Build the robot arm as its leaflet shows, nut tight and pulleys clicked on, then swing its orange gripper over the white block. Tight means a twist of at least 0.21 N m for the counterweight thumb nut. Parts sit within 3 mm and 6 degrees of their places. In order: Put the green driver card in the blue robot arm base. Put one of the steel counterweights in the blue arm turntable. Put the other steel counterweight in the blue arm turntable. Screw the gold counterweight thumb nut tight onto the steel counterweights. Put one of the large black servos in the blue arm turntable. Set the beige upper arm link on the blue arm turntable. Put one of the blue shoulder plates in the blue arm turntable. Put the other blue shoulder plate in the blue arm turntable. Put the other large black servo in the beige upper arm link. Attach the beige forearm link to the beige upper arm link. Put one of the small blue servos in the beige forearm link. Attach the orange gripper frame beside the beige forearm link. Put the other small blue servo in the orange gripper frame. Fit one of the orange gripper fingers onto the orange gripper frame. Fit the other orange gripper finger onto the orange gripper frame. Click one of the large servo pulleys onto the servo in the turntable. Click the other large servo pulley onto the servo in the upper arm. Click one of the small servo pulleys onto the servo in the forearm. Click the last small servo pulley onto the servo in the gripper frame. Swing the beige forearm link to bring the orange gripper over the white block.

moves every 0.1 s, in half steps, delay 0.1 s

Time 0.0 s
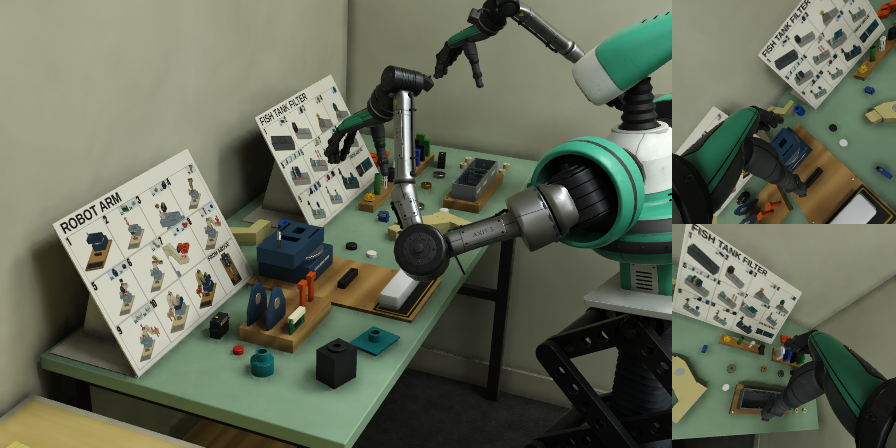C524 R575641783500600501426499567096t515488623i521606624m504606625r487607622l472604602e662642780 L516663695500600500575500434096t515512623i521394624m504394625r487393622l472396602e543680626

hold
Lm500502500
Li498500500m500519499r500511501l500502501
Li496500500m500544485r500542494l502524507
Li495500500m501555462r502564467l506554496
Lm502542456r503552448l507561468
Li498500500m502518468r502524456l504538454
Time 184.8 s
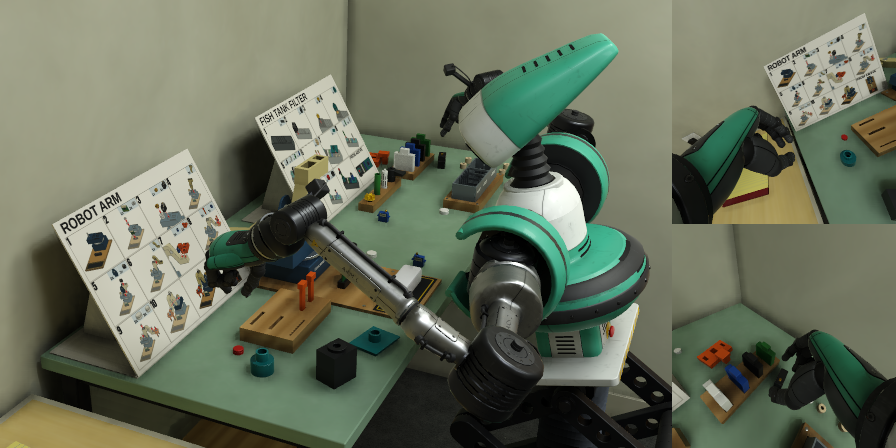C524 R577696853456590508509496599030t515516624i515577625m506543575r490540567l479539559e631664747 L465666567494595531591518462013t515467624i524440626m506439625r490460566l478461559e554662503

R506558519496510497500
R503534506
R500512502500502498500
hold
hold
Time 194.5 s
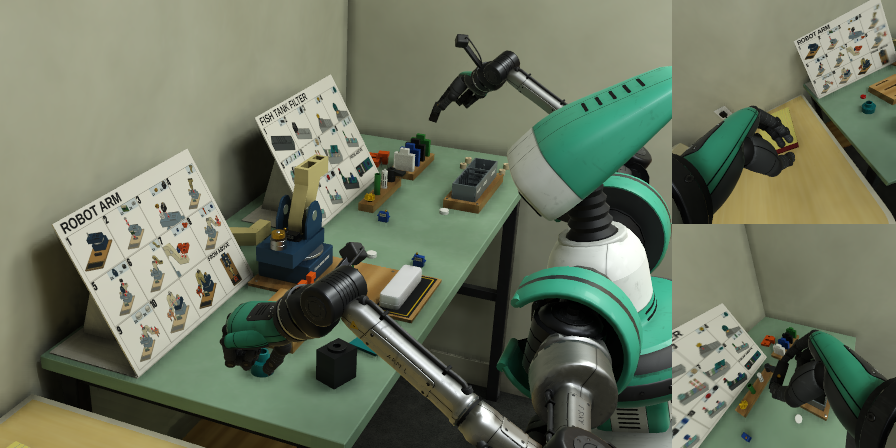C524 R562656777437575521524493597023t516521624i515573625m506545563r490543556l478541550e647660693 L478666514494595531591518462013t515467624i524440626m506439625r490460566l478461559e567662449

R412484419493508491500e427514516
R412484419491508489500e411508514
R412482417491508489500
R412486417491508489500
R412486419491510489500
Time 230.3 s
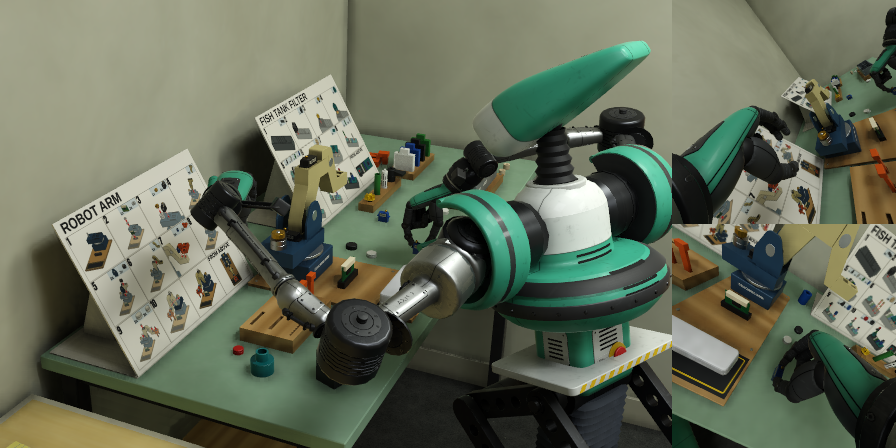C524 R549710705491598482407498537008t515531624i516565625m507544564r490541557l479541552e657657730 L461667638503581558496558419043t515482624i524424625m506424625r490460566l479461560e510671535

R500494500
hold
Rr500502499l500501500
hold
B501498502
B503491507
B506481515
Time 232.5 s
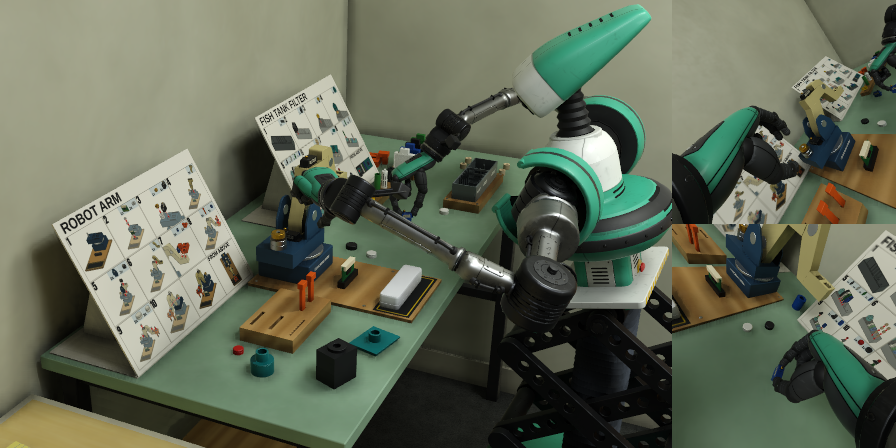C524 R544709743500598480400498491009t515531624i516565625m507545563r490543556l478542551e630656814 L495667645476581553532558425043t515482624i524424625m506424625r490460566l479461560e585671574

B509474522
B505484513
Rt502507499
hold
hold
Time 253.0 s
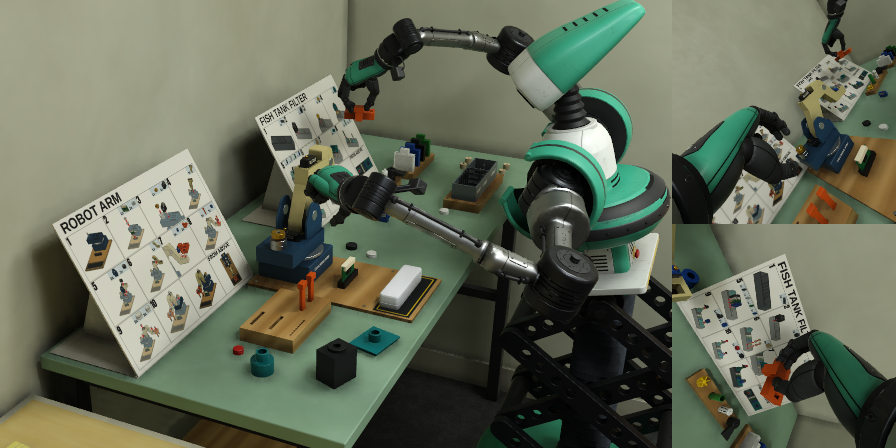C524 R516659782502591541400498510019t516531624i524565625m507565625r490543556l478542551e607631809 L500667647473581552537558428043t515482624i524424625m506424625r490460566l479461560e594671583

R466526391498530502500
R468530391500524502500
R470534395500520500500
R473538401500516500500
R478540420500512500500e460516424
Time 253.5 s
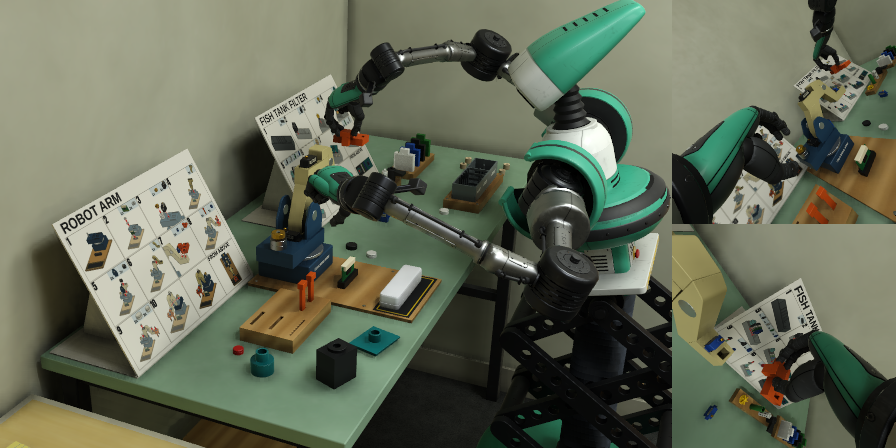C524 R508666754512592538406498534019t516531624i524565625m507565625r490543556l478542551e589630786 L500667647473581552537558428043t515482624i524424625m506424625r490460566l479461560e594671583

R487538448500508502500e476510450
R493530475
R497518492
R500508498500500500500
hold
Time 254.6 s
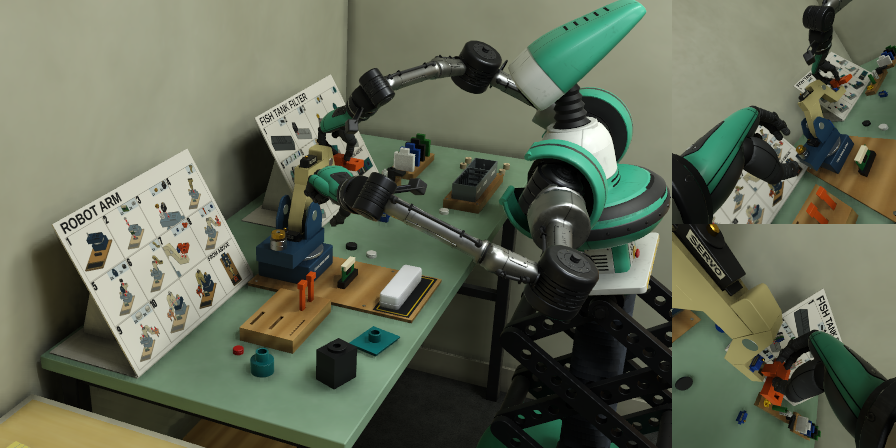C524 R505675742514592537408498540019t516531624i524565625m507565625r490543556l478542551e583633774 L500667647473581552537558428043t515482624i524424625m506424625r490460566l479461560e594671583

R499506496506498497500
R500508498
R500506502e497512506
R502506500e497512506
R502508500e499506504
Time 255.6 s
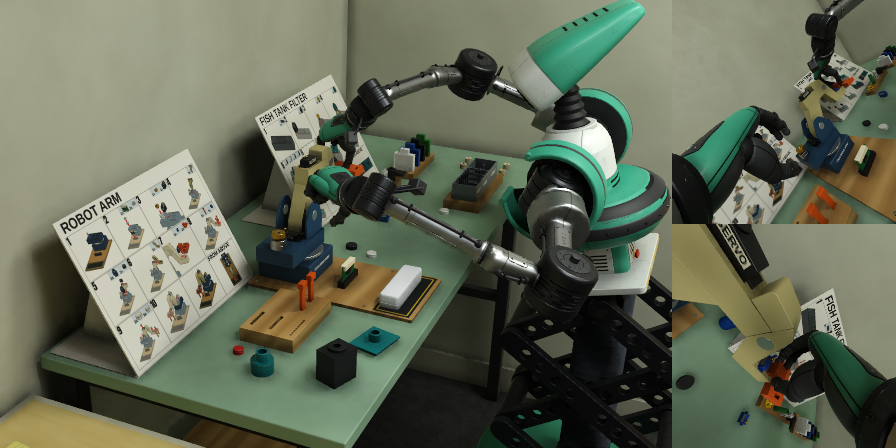C524 R505680741515591540408498539019t516531624i524565625m507565625r490543556l478542551e581637774 L500667647473581552537558428043t515482624i524424625m506424625r490460566l479461560e594671583

R500512498e495522505
R500512500e493522505
R500504500
hold
R500498500 L500498500
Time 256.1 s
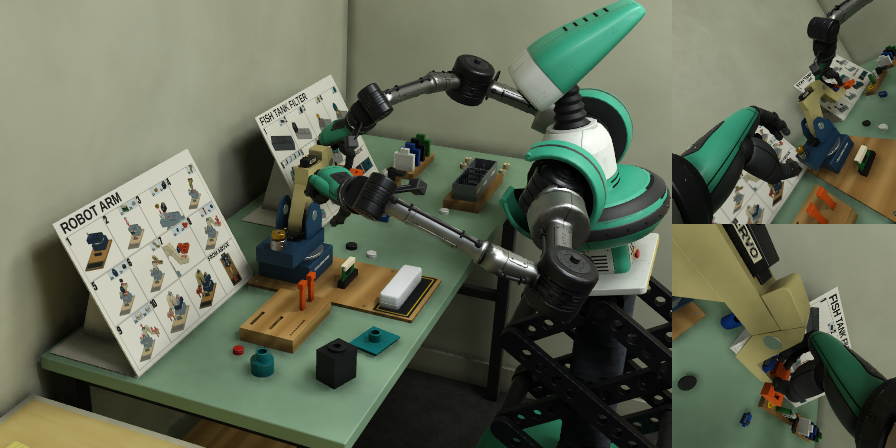C524 R505682741515591540408498539019t516531624i524565625m507565625r490543556l478542551e580641775 L500667647473581552537558428043t515482624i524424625m506424625r490460566l479461560e594671583

hold
L500498500
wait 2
Rt503516495i498491497
hold
Lt500504501i499495501m499505497
Lt499513502i496485502m499521485
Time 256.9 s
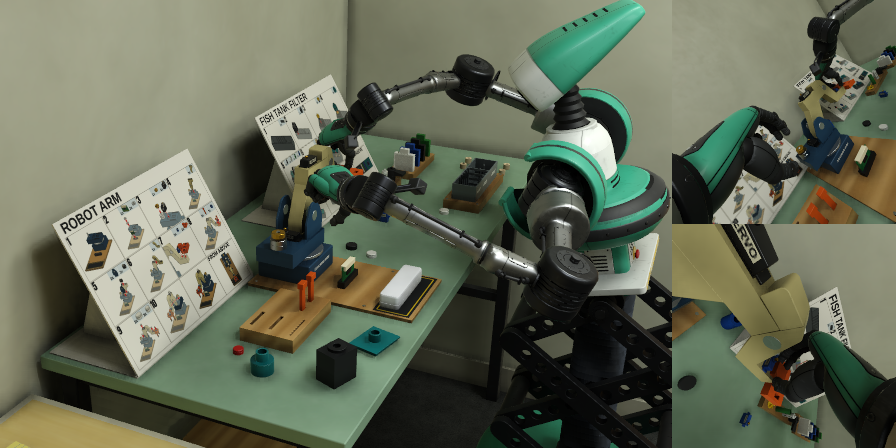C524 R505682741515591540408498539019t516531624i523565625m507564625r490543556l478542551e580641775 L500667647473581552537558428043t515482624i524424625m506424625r490460566l479461560e594671583

Lt500523500i495479500m499528469
Lt500524498i494477497m500525456
Lt500517497i494484496m501511469
Lt500509498m501504485
Lm501501494
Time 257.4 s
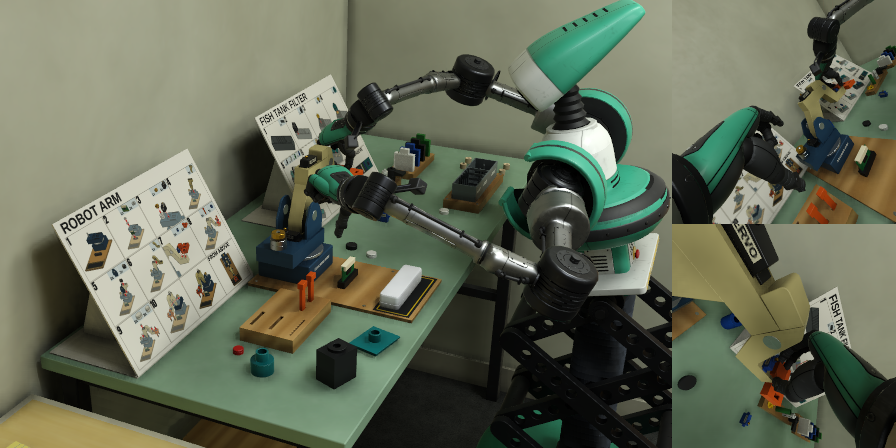C524 R505682741515591540408498539019t516531624i523565625m507564625r490543556l478542551e580641775 L500667647473581552537558428068t515509624i517397624m506456581r490460566l479461560e594671583

Lm500500495
hold
hold
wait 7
Rt501510498i500495499m499495499
Rt500502500i500499500m500499500
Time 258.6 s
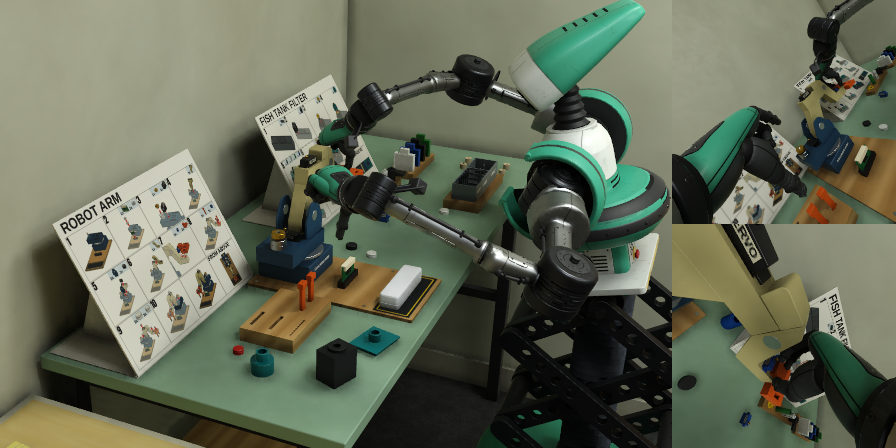C524 R505682741515591540408498539019t516531624i523565625m507564625r490543556l478542551e580641775 L500667647473581552537558428072t515512623i515394623m506456574r490460566l479461560e594671583

Rt500499500i500501500m500501500
Rt500499500i500502500m500502500
Rt500499500i500502500m500502500
Rt500498500i500503500m500503500
Rt500497500i500503500
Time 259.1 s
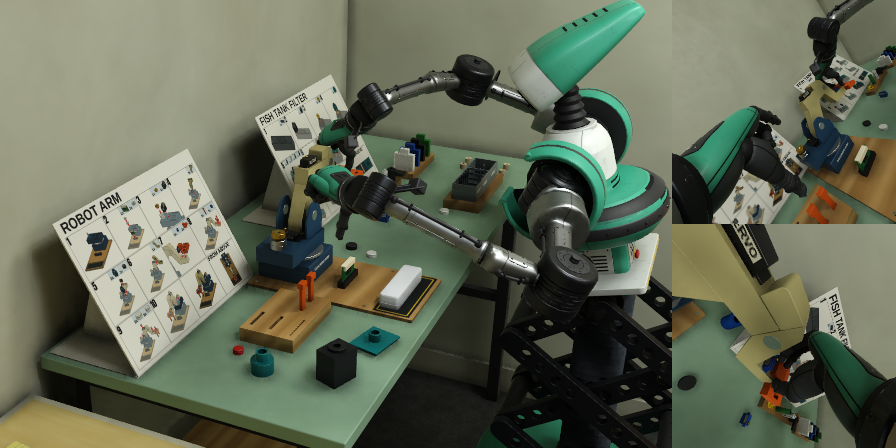C524 R505682741515591540408498539023t516528625i523567625m506566625r490543556l478542551e580641775 L500667647473581552537558428072t515512623i515394623m506456574r490460566l479461560e594671583

Ri500502500r500499501l500500501
Rt500498500m500501500r500498504l500498504
Rt500498500m500501500r500499503l500499503
R502488500r500498506l501498505 L506500517t500496501i500511502
R502464500r500499504l500500503 L518500559498504502500t500490501i500517502
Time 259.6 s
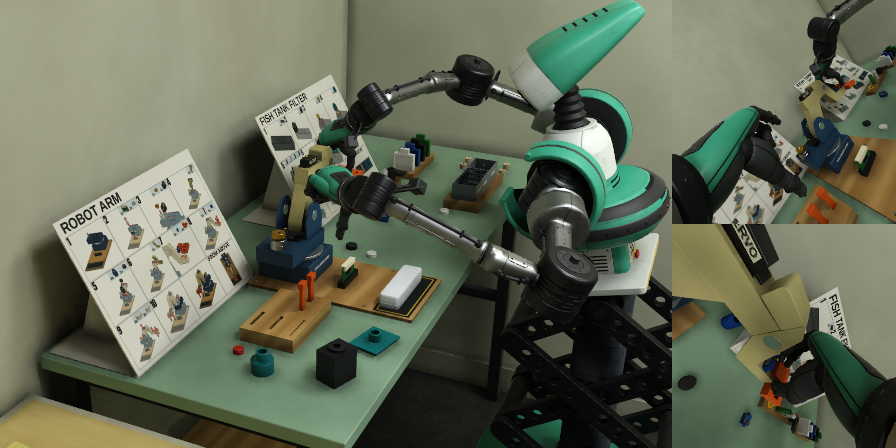C524 R505682741515591540408498539029t515525625i523569625m506569625r490542559l478541554e580641775 L500667647473581552537558428072t515512623i515394623m506456574r490460566l479461560e594671583

R507434507498498502500r500500504l500500503 L529502597494508503500t500488501i500517501
R521414523493496505500r500500502l500500502 L537504616492510503500t500487500i500513500
R538408546491494507500r500500502e540458562 L537506618490512503500t500488500i500512500
R555422568491494509500r500500502l501500501 L537508618489516505500t500488500i500513500
R568440582489492509500r500500502l501500501 L537508618487518506500t500487500i500512500
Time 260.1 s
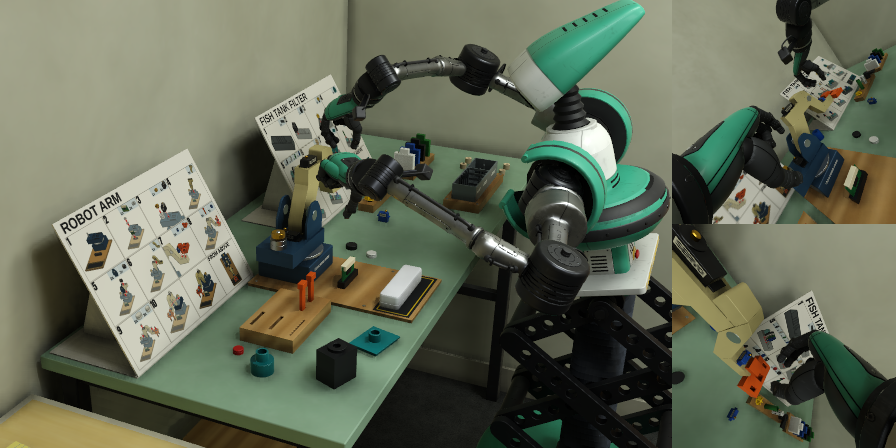C524 R508666745511592537407497537030t515524625i523569625m506569625r490541564l478540558e584634780 L506668668475584549532555422044t515496624i515417625m506456574r490460566l479461560e589668583

R575460589486490510500 L535512616483522506500t500489500i500512500
R578472593484486514500r500499501e596516624 L535512616481524506500t500490500i500511500
R580486596480484515500l500499501e615528622 L535514616479528507500t500491500i500505500
R582492598477484517500 L535516616477530509500t500490500i500504500
R582498598475482521500 L533520613475530509500t500500499i500503500
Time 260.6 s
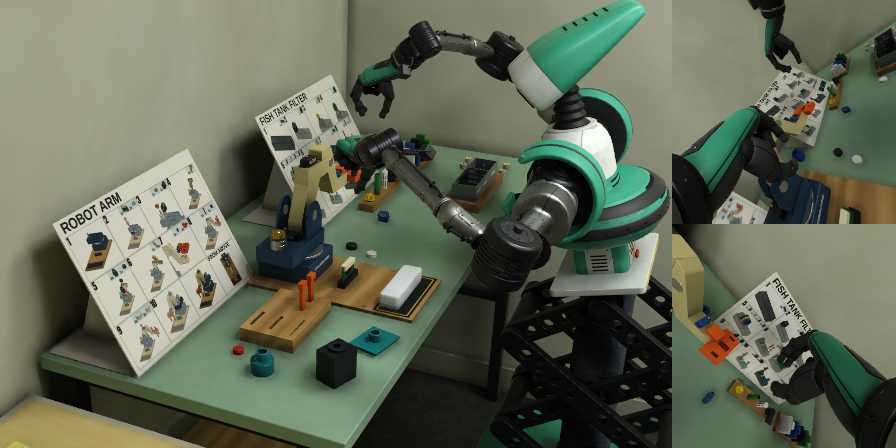C524 R526656767497597526404489527030t515524625i523569625m506570625r490540566l479540559e606635810 L514671698480589540513543410019t515479624i515434625m506456574r490460566l479461560e570661590

R580502598473480521500 L533522611477530509500t501493498i502511497m500500499r500500499l500500499e404462586
R580506596473480523500 L533524611477530509500t500498500i500501500m500500501r500500501l500501500e415460591
R580510596473480523500 L534528609477530509500m500500501r500500501l500501500e421462604
R580510596473480523500 L536534610479530507500t500499501m500500501r500500501l500500501e430466612
R580514598473480521500 L536540610481526506500t500496499i500504499m500500499r500500499l500499500
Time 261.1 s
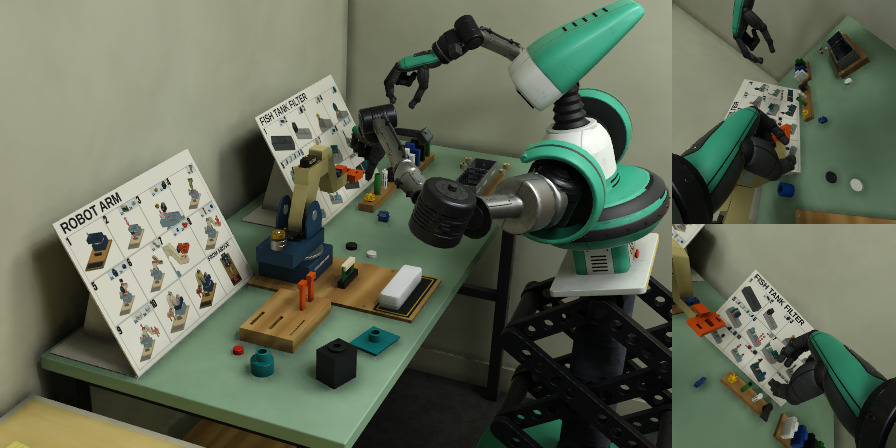C524 R545657790476597502404476515030t515524625i523569625m506570625r490540566l478539560e644652829 L521677726482595524486522403011t515473624i516438625m506456574r490460566l479461559e546652612

R580518598475482519500 L532546607483522506500t500498500i500499500m500500499r500500499
R578518597479484517500 L530556603485520506500
R578520595482486516500 L530566595489516505500
R578522595484488512500e583522457 L525578582491514505500m500500501e481512592
R576522595486490510500e559524464 L519586565494510503500e488518573
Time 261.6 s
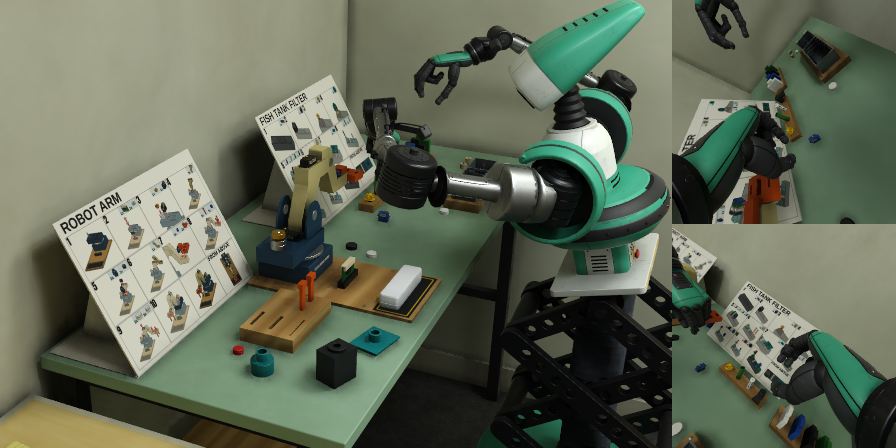C524 R564661814462590480407463506030t515524625i523569625m506570625r490540566l478539560e681662822 L529690752482597512466506406009t515471624i516436625m506456574r490460566l478461559e534649641

R573522591491492509500 L512586544495508503500e492522555
R568526582493494505500 L505578523498504502500
R556520564495496503500 L501556508
R532510535 L500530500500500500500
hold
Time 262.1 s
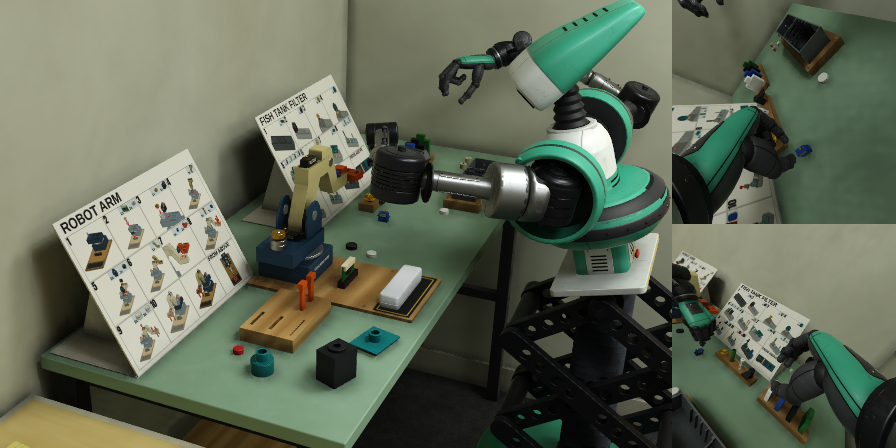C524 R581667835458585470410457504030t515524625i523569625m506570625r490540566l478539560e692666815 L532710762480598509461500408010t515471624i516436625m506456575r490460566l478461559e532654654

hold
hold
L498510500
R500500500 L498522502502498500500
L498530500
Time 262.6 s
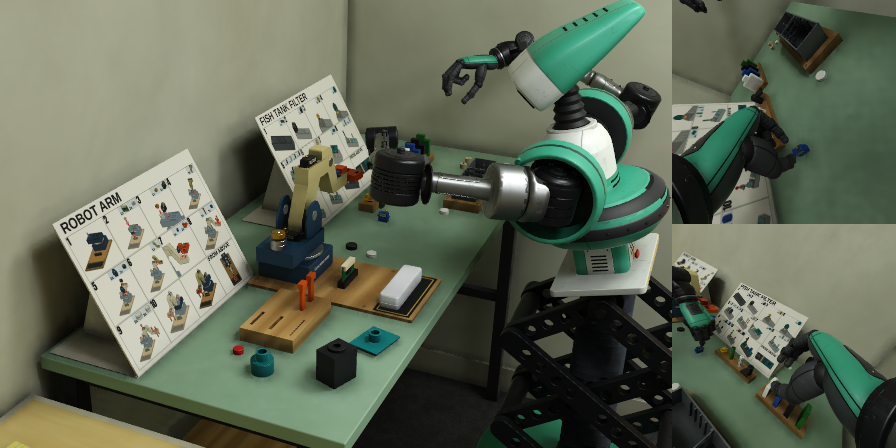C524 R582667837458585470410457504030t515524625i523569625m506570625r490540566l478539560e692666815 L531711762480598509460500408010t515471624i516436625m506456575r490460566l478461559e532655654

L500526500
L500522500
L502516500
hold
L500502500
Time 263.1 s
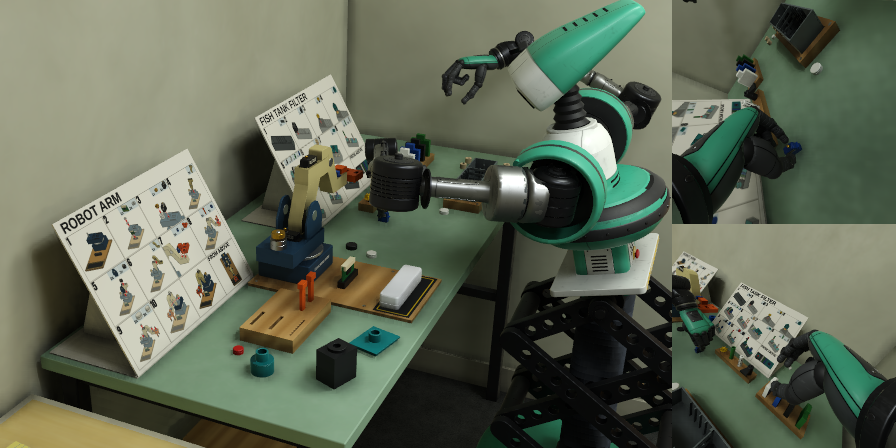C524 R582667837458586470410457504030t515524625i523569625m506570625r490540566l478539560e692666815 L531718763480598509461501408010t515471624i516436625m506456575r490460566l478461559e531658654

hold
Lt500495500i500505500
hold
Li500505500
Lt500496500i501505500
Lt500496500i501505500
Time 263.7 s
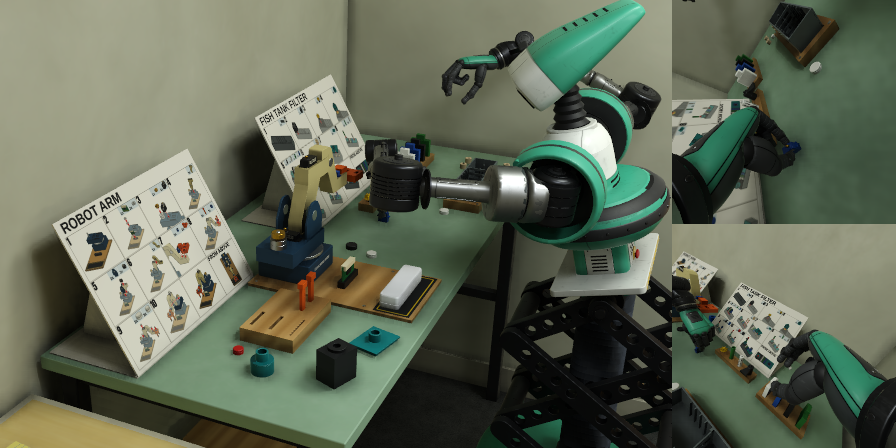C524 R582667837458586470410457504030t515524625i523569625m506570625r490540566l478539560e692666815 L531718763480598509461501408003t515466624i516440626m506456575r490460566l478461559e531658654

Lt500499500i500502500
Lt500496498i500506497m500500498r500500499l501500499
Lt500492497i501509496m500500497r500500497l501500497
Lm500500497
Lt501491498m500500497r500500497
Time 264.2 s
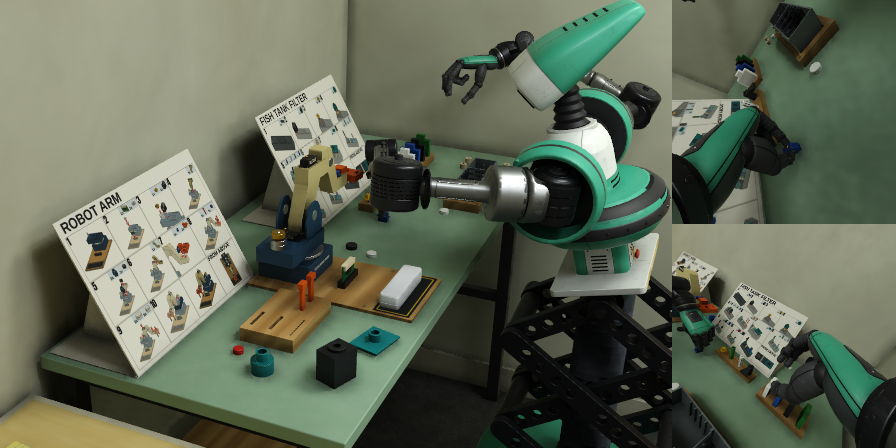C524 R582667837458586470410457504030t515524625i523569625m506570625r490540566l478539560e692666815 L531718763480598509461501408002t515466624i516443625m506456573r490460565l479461558e531658654

Li501507498m500500497r500500497l500500498
Lm500500497l501500498
Lt501491497m500500497r500500497l501499498
L500494498i501508497m500500497r500499497l500499498
L500472498500496500500e502478498
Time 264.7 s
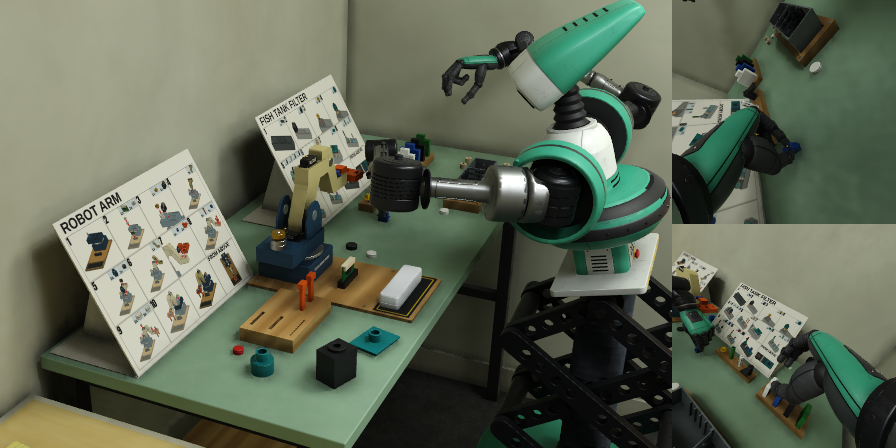C524 R582667837458586470410457504030t515524625i523569625m506570625r490540566l478539560e692666815 L531718763480598509461501408001t515465624i516442625m506456569r490460560l479460555e531658654

L500444500500490500500t501492498m500500497r500499498l500500498
L498420500500480500500
L496414497498468500500i501508498m500500497r500499498l500499498
L492422497498462500500e512440498
L492436497498460500500e514442500
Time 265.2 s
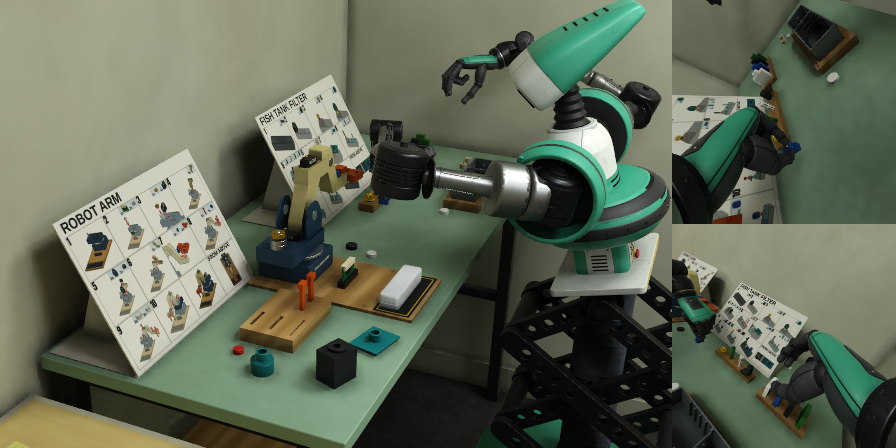C524 R582667837458586470410457504030t515524625i523569625m506570625r490540566l478539560e692666815 L531704762479598507473501404001t515465624i516442625m506456565r490459557l479459552e532649653

L492450497498460498500m500499499r499498499e514450502
L490456497498460500500
L490460497500460500500
L491464495498460500500
L489466494498460500500
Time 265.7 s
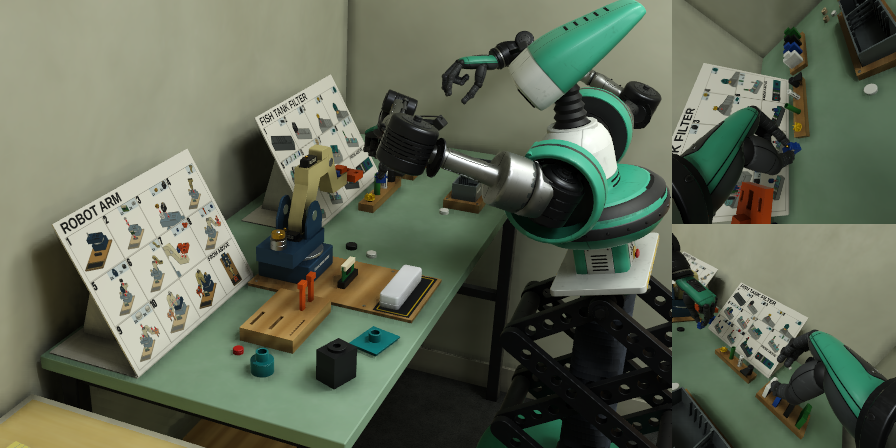C524 R582667837458586470410457504030t515524625i523569625m506570625r490540566l478539560e692666815 L529691761479598499508501400002t515465624i516442626m507455563r490457556l478458551e536637654

L487466494498460500500
L487468494500460500500e516466512
L487468494500458500500e520462517
L487470494498458500500
L485470494498460500500
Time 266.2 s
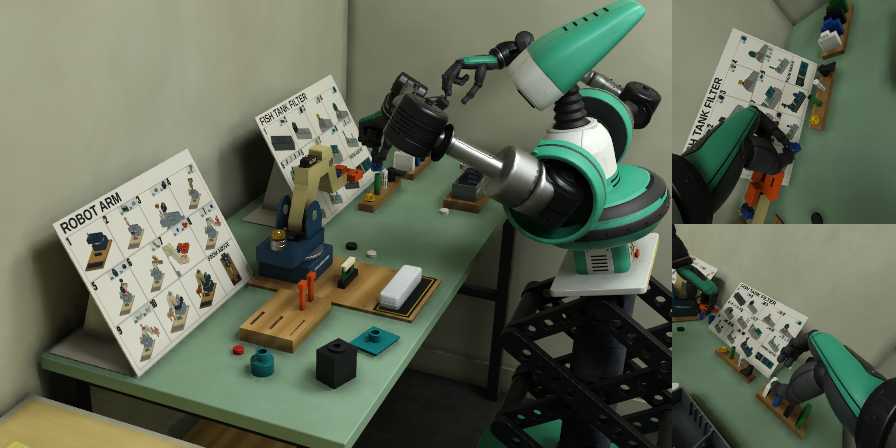C524 R582667837458586470410457504030t515524625i523569625m506570625r490540566l478539560e692666815 L526683759482598492542500409002t515465624i516442626m507455563r490457556l478458551e540629656

L483472492498460500500
L479470491498460500500
L477470489498460498500
L472468486498460500500
L466468483498460500500e516480516
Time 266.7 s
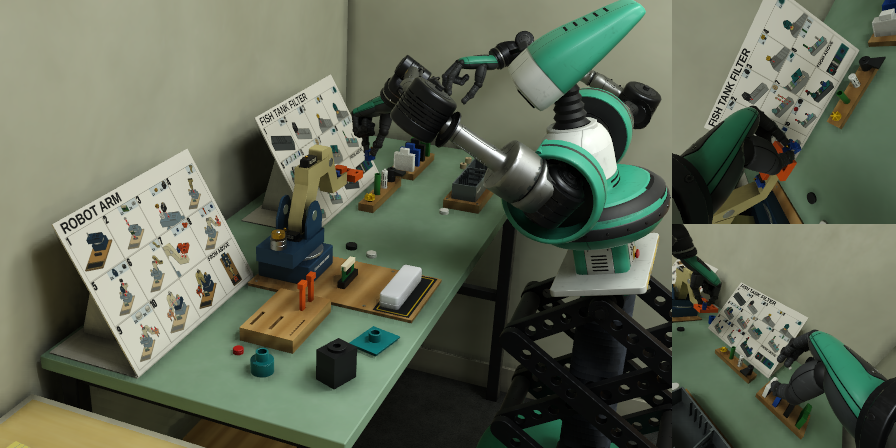C524 R582667837458586470410457504030t515524625i523569625m506570625r490540566l478539560e692666815 L521675757487598485571499429002t515465624i516442626m507455563r490457556l478458551e543624661

L458474480498460500500e514482514
L449490475500462500500
L443512472500464500500
L457532478498474500500
L479540489498484500500
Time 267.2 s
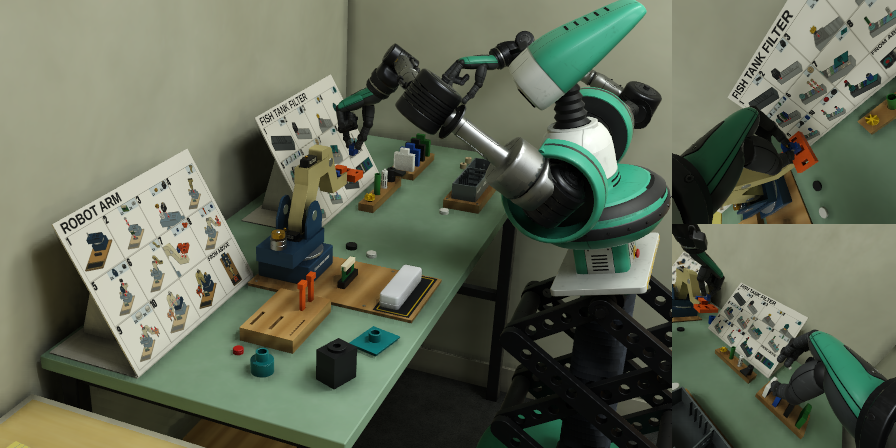C524 R582667837458585470410457504030t515524625i523569625m506570625r490540566l478539560e692666815 L511672751494598482590498457002t515465624i516442626m507455563r490457556l478458551e545621664

L496530497
L500516500
hold
hold
hold
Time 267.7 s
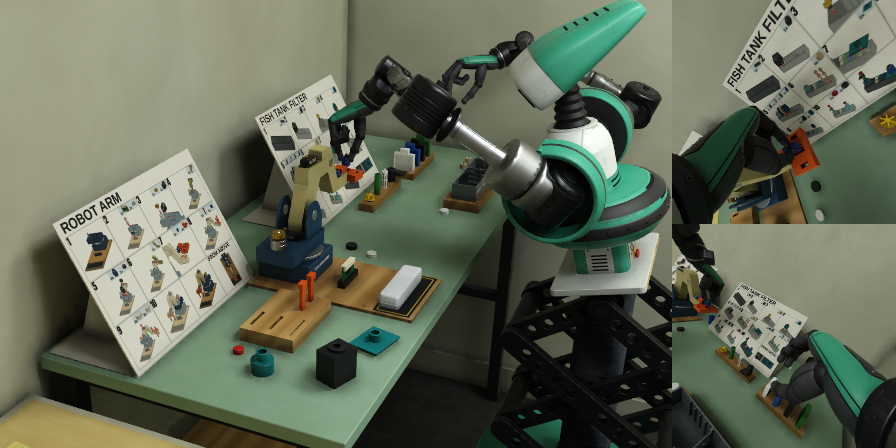C524 R582667837458586470410457504030t515524625i523569625m506570625r490540566l478539560e692666815 L508678750495598481593497464002t515465624i516442626m507455563r490457556l478458551e543624665

L502504500499504510500
L504506501496508516500
L506506501496508514500
L502504500497504508500
L500502500
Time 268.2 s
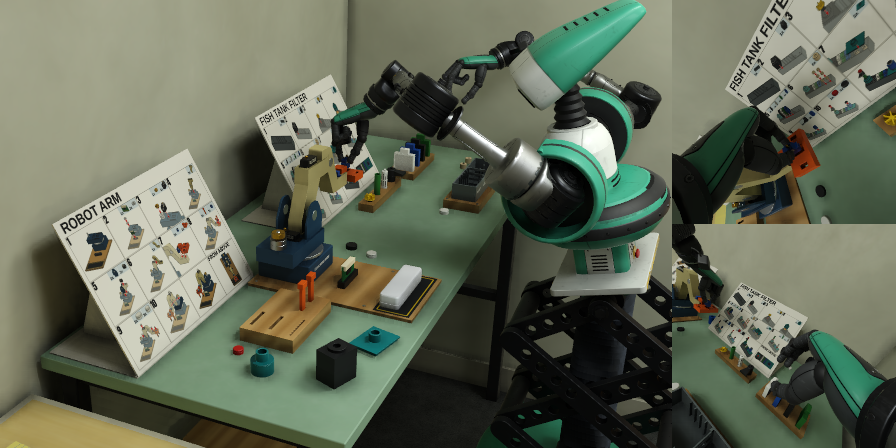C524 R582667837458586470410457504030t515524625i523569625m506570625r490540566l478539560e692666815 L508679750487597479591504460002t515465624i516442626m507455563r490457556l478458551e544623665

hold
hold
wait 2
L502502500498498498500
L502504500496498497500t502492497
L500506500
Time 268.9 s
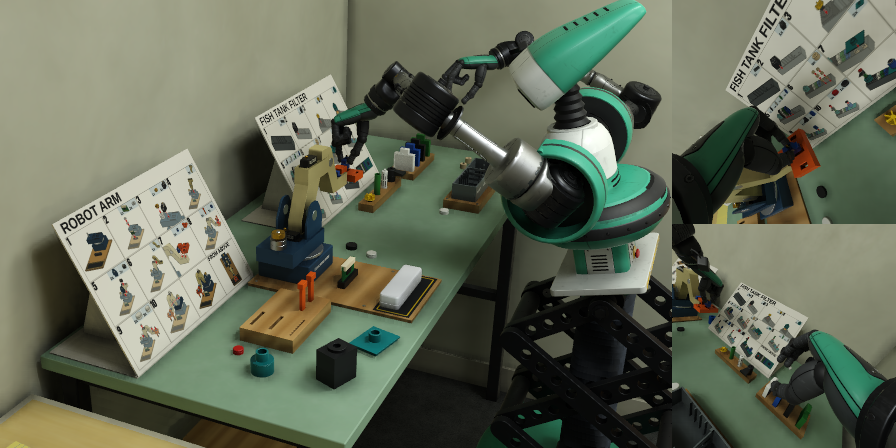C524 R582667837458586470410457504030t515524625i523569625m506570625r490540566l478539560e692666815 L508679750486597478592504460002t515465624i516442626m507455563r490457556l478458551e544623665

L500506500e503496505
L500506498
L500506498
L500508498
L500508500
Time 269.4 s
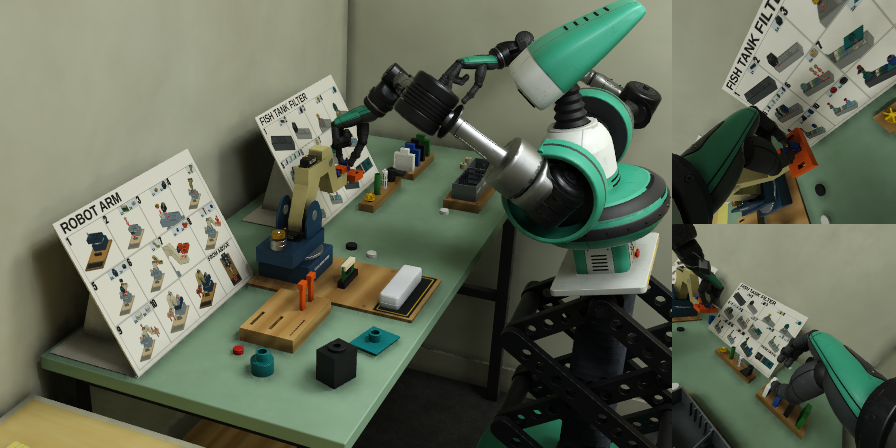C524 R582667837458586470410457504030t515524625i523569625m506570625r490540566l478539560e692666815 L508681750487596477592503460001t516465624i516442626m507455563r490457556l478458551e544623666

L500508500
L500508500
L500508498
L500506498
hold
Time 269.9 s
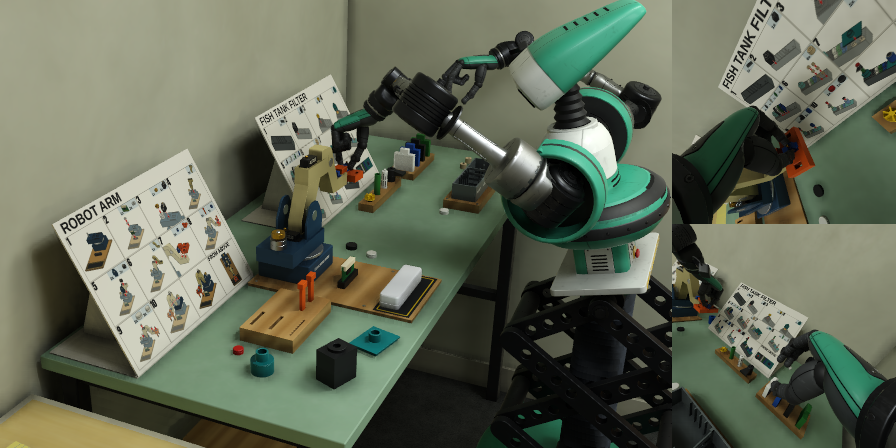C524 R582667837458586470410457504030t515524625i523569625m506570625r490540566l478539560e692666815 L508683750487596477592503460001t516465624i516442626m507455563r490457556l478458551e544623667

hold
hold
Lt501496499i501504499
Lt500501500i500501500
Li500499500
Lt500501500i500498500
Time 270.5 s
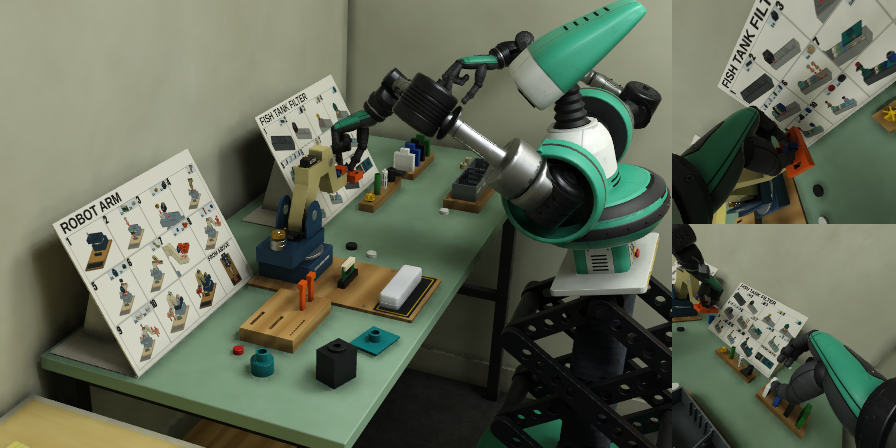C524 R582667837458586470410457504030t515524625i523569625m506570625r490540566l478539560e692666815 L508683750487596477592503460003t516466624i516442626m507455563r490457556l478458551e544623666

Lt500501500i499497500
Lt500502500i499496500
Lt500504500i499495500
Lt500504500
Lt500504500i499497500
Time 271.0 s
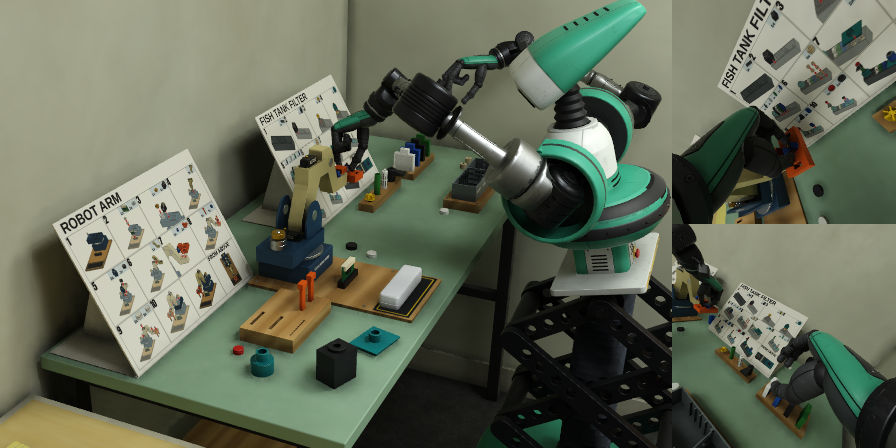C524 R582667837458586470410457504030t515524625i523569625m506570625r490540566l478539560e692666815 L508683750487596477592503460008t516469624i515438626m507455563r490457556l478458551e544623666

Li500498500
L500486500t500505500i499495500m500502503r500501504l500501501
L502462498t500505500m500501504l501502505
L511432491500504500500t500503501i500498500m500501507r500502507l500501504
L525412479500508500500t500499501r500500504l500501503e519466464
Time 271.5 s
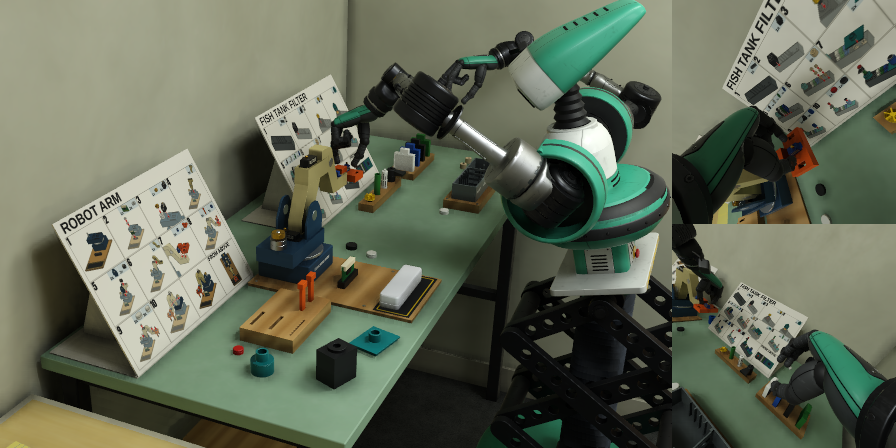C524 R582667837458586470410457504030t515524625i523569625m506570625r490540566l478539560e692666815 L508679749487597477592503460016t515475624i515432626m507456566r490458559l478460554e544623666

L534404460500514500500i501502500m500500503r500499503l500500502e522462442
L536406442500518500500t500497500i500502500m500500502r500500502
L533422424500522498500m500500502l501500502
L525438406500526498500
L516460395498530498500m499500502r500501501l500500502e497534376
